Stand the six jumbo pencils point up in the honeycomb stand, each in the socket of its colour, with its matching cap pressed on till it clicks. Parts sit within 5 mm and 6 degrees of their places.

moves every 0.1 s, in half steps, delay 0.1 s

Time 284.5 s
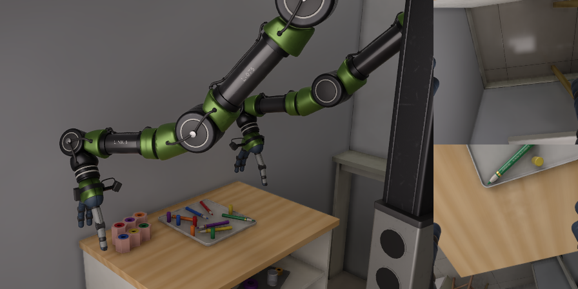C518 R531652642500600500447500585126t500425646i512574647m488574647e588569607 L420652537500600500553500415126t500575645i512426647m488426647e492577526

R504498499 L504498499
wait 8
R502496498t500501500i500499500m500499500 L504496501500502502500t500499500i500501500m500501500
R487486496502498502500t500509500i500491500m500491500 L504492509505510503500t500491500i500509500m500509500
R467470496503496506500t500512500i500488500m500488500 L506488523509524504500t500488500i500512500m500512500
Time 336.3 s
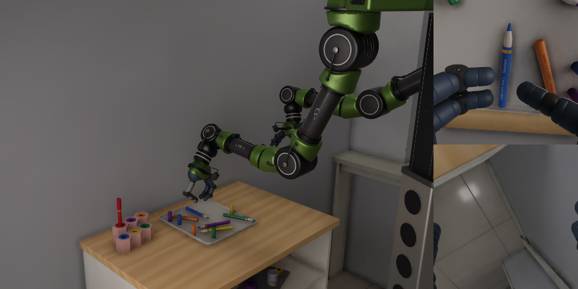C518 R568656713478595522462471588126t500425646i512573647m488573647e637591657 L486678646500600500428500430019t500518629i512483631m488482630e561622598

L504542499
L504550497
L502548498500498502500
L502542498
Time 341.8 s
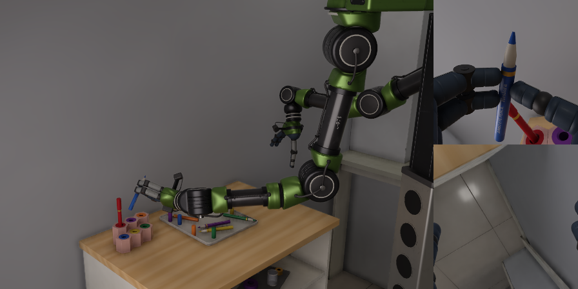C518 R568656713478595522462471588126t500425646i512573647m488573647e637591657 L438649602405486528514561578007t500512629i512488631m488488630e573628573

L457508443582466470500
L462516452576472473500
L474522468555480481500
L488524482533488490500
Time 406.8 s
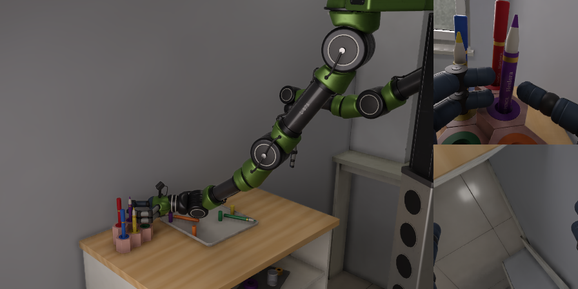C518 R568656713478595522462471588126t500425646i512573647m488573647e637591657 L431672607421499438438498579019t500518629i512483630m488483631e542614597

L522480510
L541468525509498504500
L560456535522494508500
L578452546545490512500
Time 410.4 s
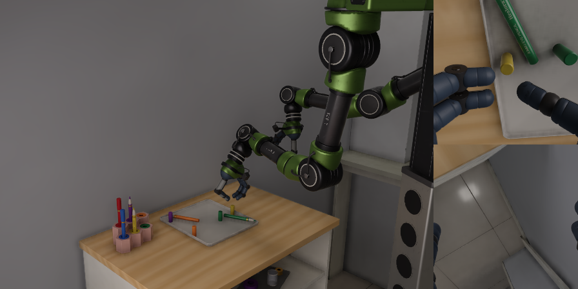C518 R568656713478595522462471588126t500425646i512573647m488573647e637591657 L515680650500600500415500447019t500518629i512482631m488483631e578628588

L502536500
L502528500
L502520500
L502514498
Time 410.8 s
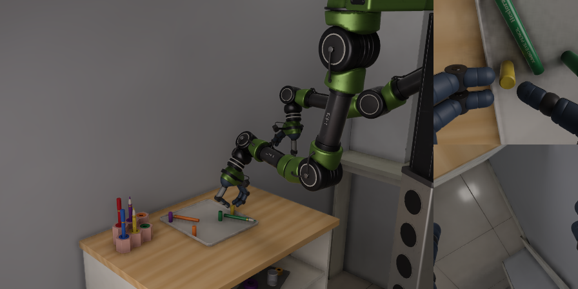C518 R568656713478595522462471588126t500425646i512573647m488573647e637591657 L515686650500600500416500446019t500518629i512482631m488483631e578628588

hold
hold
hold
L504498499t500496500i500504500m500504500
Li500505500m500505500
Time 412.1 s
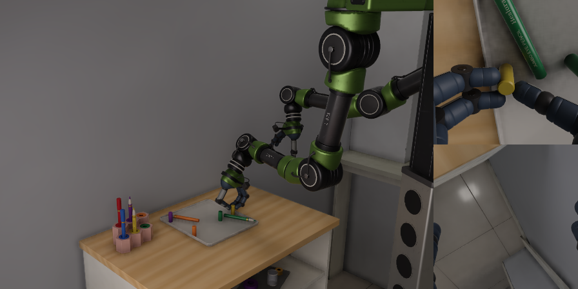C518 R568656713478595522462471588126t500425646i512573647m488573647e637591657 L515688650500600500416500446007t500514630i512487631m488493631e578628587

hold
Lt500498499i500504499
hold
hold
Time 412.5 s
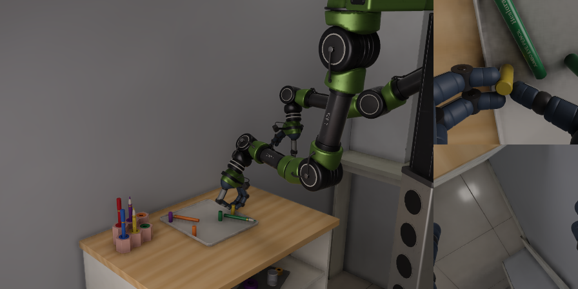C518 R568656713478595522462471588126t500425646i512573647m488573647e637591657 L515688650500600500416500446005t500512629i512487631m488493630e578628587

L504484499
L502468500502496502500
L498450500517478503500
L492444501535458503500
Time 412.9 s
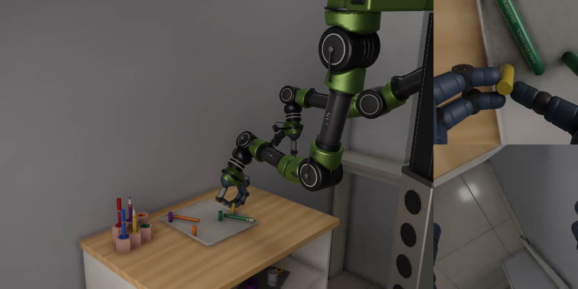C518 R568656713478595522462471588126t500425646i512573647m488573647e637591657 L515685650500600501416500445005t500512629i512487631m488493630e578628587

L486452501549440503500
L479464498556430504500
L473470495557424501500
L470472493555422502500
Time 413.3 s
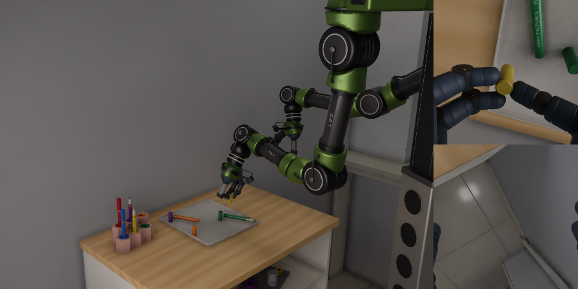C518 R568656713478595522462471588126t500425646i512573647m488573647e637591657 L512677651492596528440518422005t500512629i512487631m488493630e580629583

L466470490553422500500
L464468484553420500500
L459466479551418499500
L457464476550418497500
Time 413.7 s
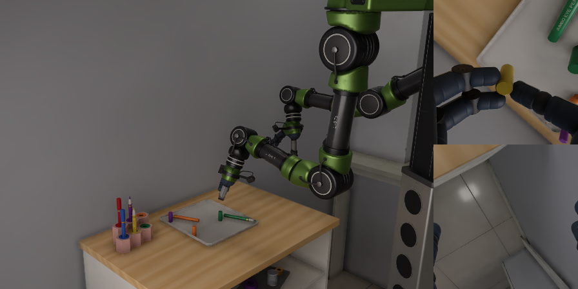C518 R568656713478595522462471588126t500425646i512573647m488573647e637591657 L505672650473582550481546413005t500512629i512487631m488493630e584629577

L454464472548416495500
L453464468548416493500
L452464464547416489500
L452466462546416487500
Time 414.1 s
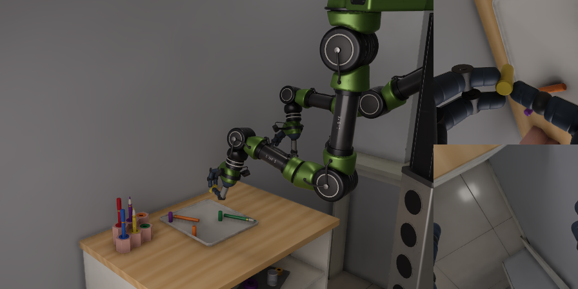C518 R568656713478595522462471588126t500425646i512573647m488573647e637591657 L496665645449568552524569432005t500512629i512487631m488493630e586630574

L451468458544416486500
L451472458542416484500
L451474456541416480500
L453478456543416478500
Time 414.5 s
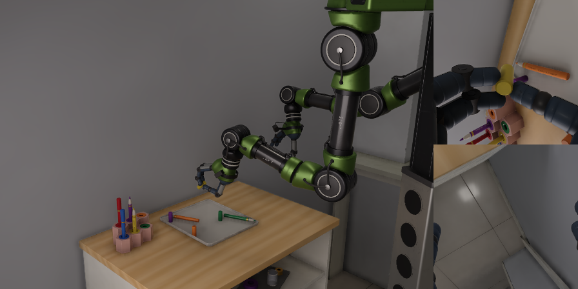C518 R568656713478595522462471588126t500425646i512573647m488573647e637591657 L487660638431562538556579473005t500512629i512487631m488493630e586630574

L455480454540416476500
L457486455539416472500
L457486455539416470500
L455488458539418468500
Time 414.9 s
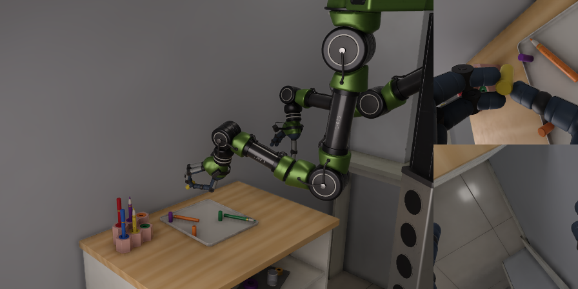C518 R568656713478595522462471588126t500425646i512573647m488573647e637591657 L478657630427566517568569525005t500512629i512487631m488493630e582629576

L455488456538418464500
L453490456538420462500
L447488455537420460500
L440486452535422459500t500499500i500504497
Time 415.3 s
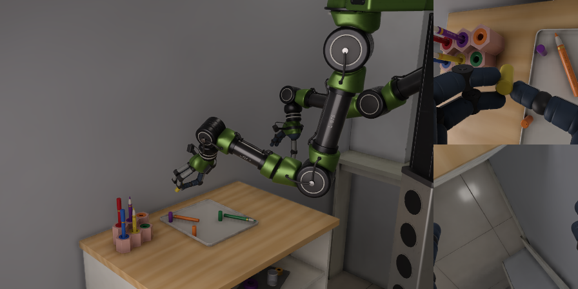C518 R568656713478595522462471588126t500425646i512573647m488573647e637591657 L470656622439579500556544570005t500512629i512487631m488493630e573628579

L429480448534422455500
L420476442534422453500
L404474433531424449500
L394474424527428448500
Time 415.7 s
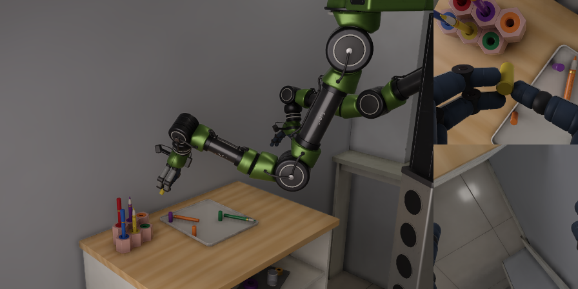C518 R568656713478595522462471588126t500425646i512573647m488573647e637591657 L457653613465593494524515596005t500513630i512487631m488493630e557624581

L393480421521440449500
L406490424514454455500
L439504446507472470500
L472512471503486485500
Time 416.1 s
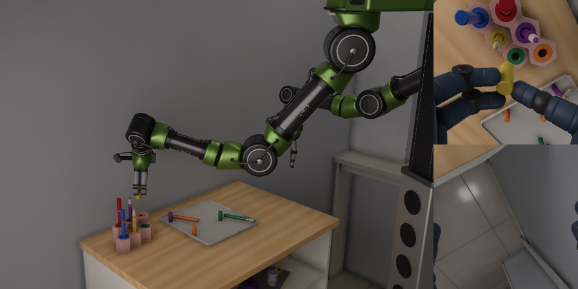C518 R568656713478595522462471588126t500425646i512573647m488573647e637591657 L440651600496600499491501600005t500513630i512487631m488493630e532611577

L496512491
hold
hold
hold
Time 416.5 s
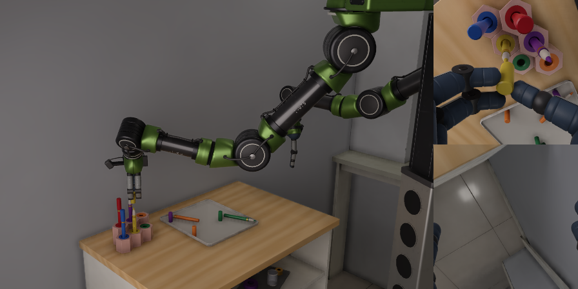C518 R568656713478595522462471588126t500425646i512573647m488573647e638591657 L438653598500600500488500599005t500513630i512487631m488493630e526607576

hold
L504510497
L504518497
L506522497
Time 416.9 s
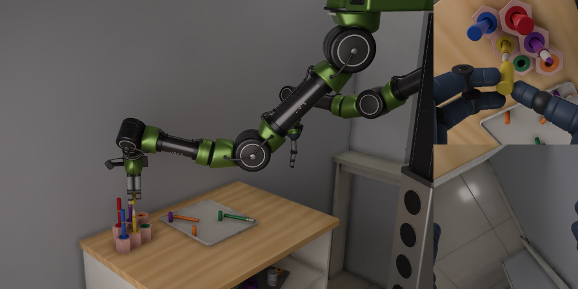C518 R568656713478595522462471588126t500425646i512573647m488573647e637591657 L438654598500600500488500599005t500513630i512487631m488493630e526607576

L504520499
L504518499
L502520500
L502522498
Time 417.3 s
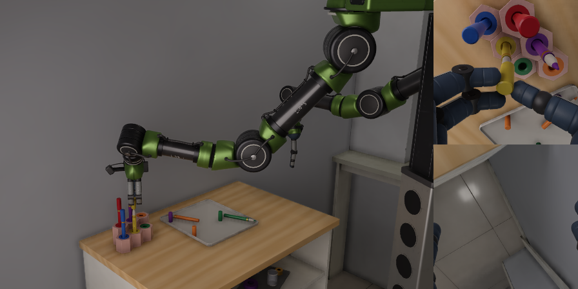C518 R568656713478595522462471588126t500425646i512573647m488573647e637591657 L438658598500600500488500599005t500513630i512487631m488493630e527607576

L504524497
L504520497
L504514499
L502506500t500497499i500503499
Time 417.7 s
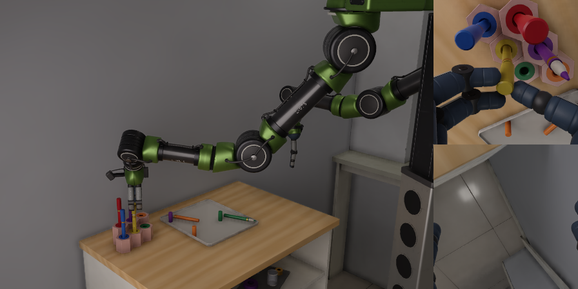C518 R568656713478595522462471588126t500425646i512573647m488573647e637591657 L438663598500600500488500599005t500513630i512487631m488493630e527608576

hold
hold
hold
hold
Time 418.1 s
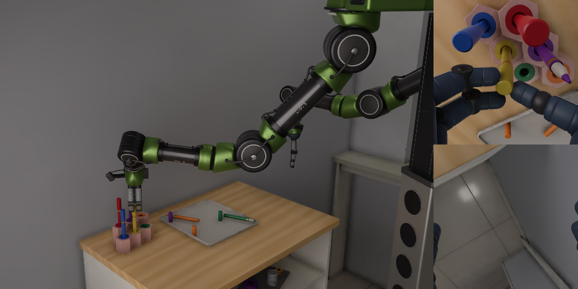C518 R568656713478595522462471588126t500425646i512573647m488573647e637591657 L438663598500600500488500599005t500512630i512487631m488493630e527607576

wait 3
L506500499t500499500i500502500
Lt500501500i500501500
Lt500502500i500499500m500498500
L502500498t500503500i500497500m500497500
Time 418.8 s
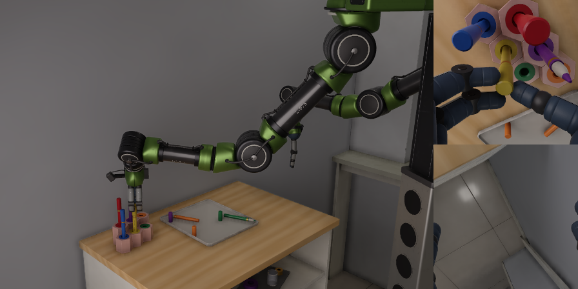C518 R568656713478595522462471588126t500425646i512573647m488573647e637591657 L438663598500600500488500599005t500512630i512487631m488493630e527608576

Lt500504500i500495500m500495500
Lt500505500i500494500m500491501
Li500497500
Li500500499
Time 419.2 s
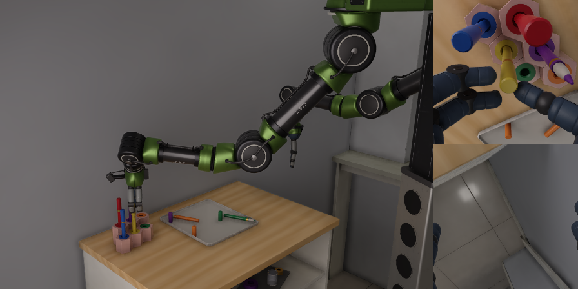C518 R568656713478595522462471588126t500425646i512573647m488573647e637591657 L438664598500600500488500599014t500517630i512483631m488488630e527608576

hold
hold
L504496499
L504494499
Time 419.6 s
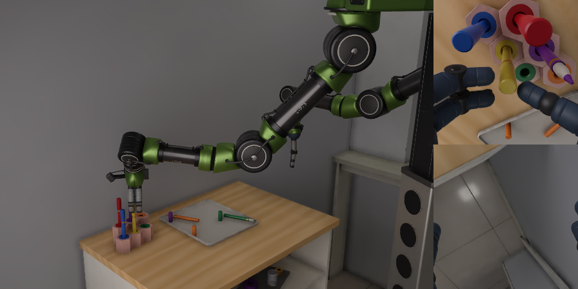C518 R568656713478595522462471588126t500425646i512573647m488573647e637591657 L438664598500600500488500599019t500519630i512482631m488483631e527608576

L504490499
L502484500
L502476498
L501470496
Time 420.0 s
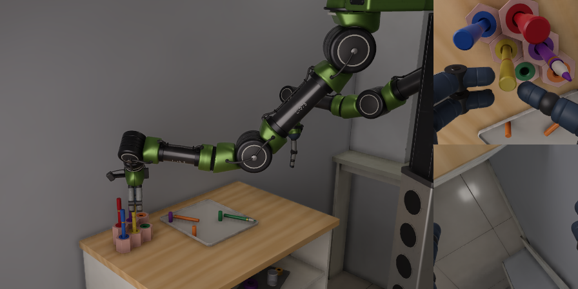C518 R568656713478595522462471588126t500425646i512573647m488573647e637591657 L438663598500600500488500599019t500519630i512482630m488483631e527608576

L500472490
L499478482
L498488478
L498496480
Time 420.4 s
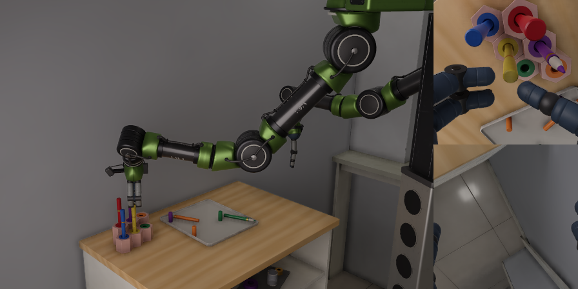C518 R568656713478595522462471588126t500425646i512573647m488573647e637591657 L438658596500600500488500599019t500519630i512482630m488483631e527607575

L499504486
L500508492
L501514496
L504518497
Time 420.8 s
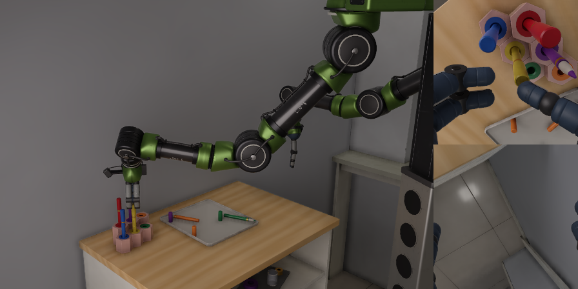C518 R568656713478595522462471588126t500425646i512573647m488573647e637591657 L437659594500600500488500599019t500519630i512482630m488483631e526607574

L504522499
L504528499
L504530499
L504530497t500505504
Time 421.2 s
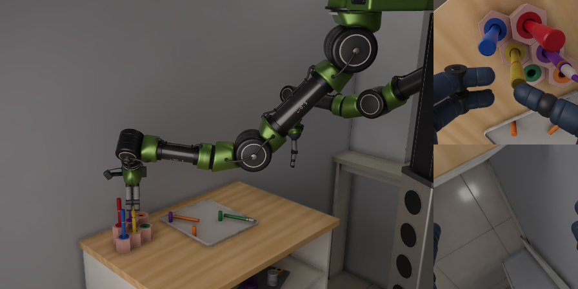C518 R569656713477595522462470588126t500425646i512573647m488573647e637591657 L437660594499600500488499599015t500515626i512482630m488483631e526607574

L506530497t500507506
Lt500509508
Lt500511510
Lt500512511
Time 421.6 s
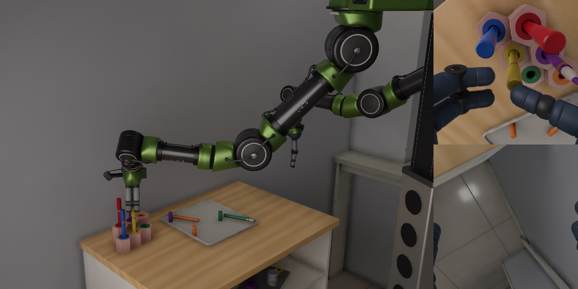C518 R569656713477595522462470588126t500425646i512573647m488573647e637590658 L437661594498600501488499599013t500513623i512482630m488483631e526606574

Lt500514512
Lt500515512
L506522497t500516512
L506510499498500498500t500517512
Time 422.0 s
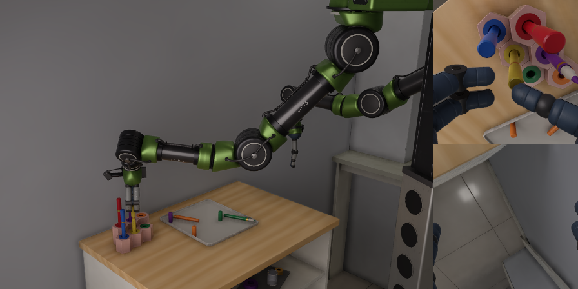C518 R569656713477595522462470588126t500425646i512573647m488573647e637590658 L437661594498600501488499599014t500514626i512482630m488483631e526606574

L504500499500500500500t500517511
L506496499t500515509
L510486508498500502500
L521472525498500509500t500507503
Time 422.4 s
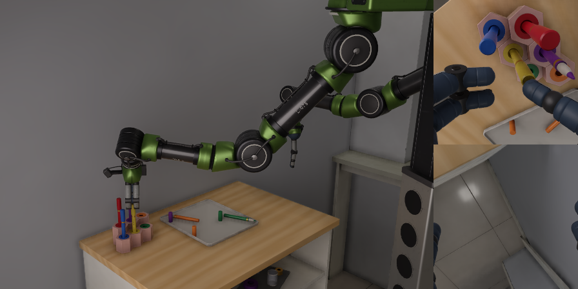C518 R568656713478595522462471588126t500425646i512573647m488573647e637590658 L437658594498600502488498599026t500525635i512482630m488483631e526607574

L537470554499502515500t500503501
L558476581499504518500t500492495
L574500602501506516500t500489493
L580524611502506510500t500490494
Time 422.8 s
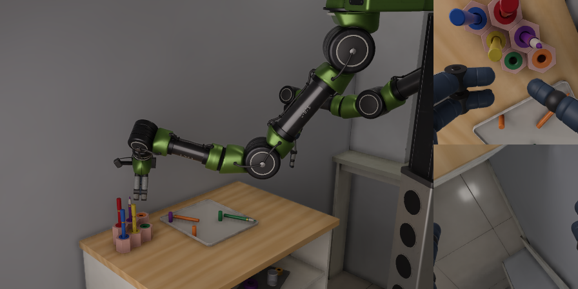C518 R568656713478595522462471588126t500425646i512573647m488573647e637591657 L443655604490599501489498599027t500526635i512482630m488483631e534613577

L578546611502506500500
L574564610500508492500
L568576601499508484500t500499499
L561584586496508480500
